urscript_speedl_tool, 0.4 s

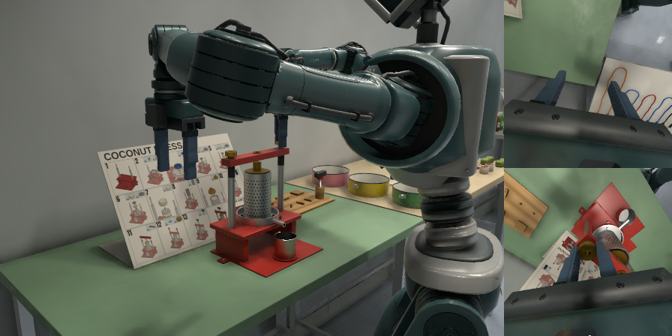R 75 210 1165, 0 100 0, 20 0 -98, 27. L -133 183 755, 0 100 0, 70 0 -71, 70. Base. Camera 485, 0 24 97, 100 0 0

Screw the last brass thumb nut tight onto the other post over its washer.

speedl(in_tool([-0.001, 0.001, 0.000, 0.00, 0.00, 1.21]), a=5) # right
rq_move(213) # right
speedl(in_tool([0.000, 0.000, 0.000, 0.00, 0.00, 0.00]), a=5) # left
rq_move(94) # left
set_base([0.000, 0.000, 0.000])
